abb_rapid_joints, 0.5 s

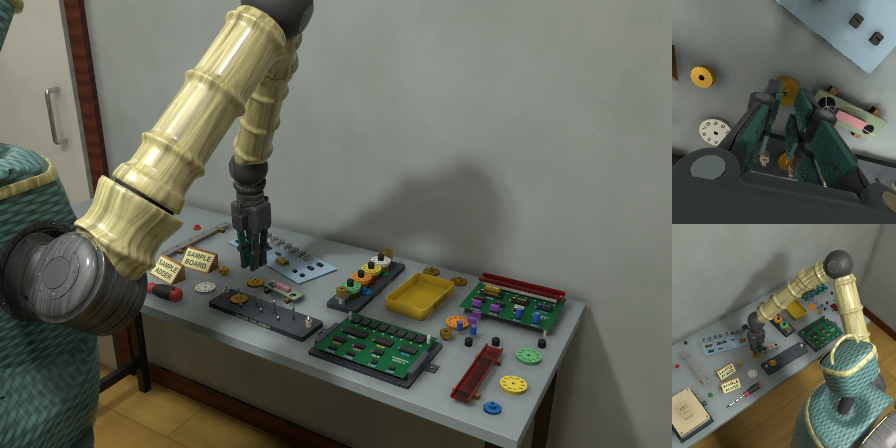R joints 140 14 25 118 -46 -37 58, 640 -104 67, 1 1 -100, -12 -99 -1, 16. Torso joints 546. Base. Camera -483 -908 715, 82 43 -38, 46 -89 0
MoveAbsJ [140.0,14.2,25.2,117.8,-46.5,-37.3,58.3], vmax, fine, tool0;
g_MoveTo 16.0;
Set_torso [546.1];
Set_base [0.0,0.0,0.0];

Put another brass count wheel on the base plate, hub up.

MoveAbsJ [137.0,12.5,23.7,117.7,-48.6,-33.5,60.1], vmax, fine, tool0;
Set_base [0.1,0.0,0.0];
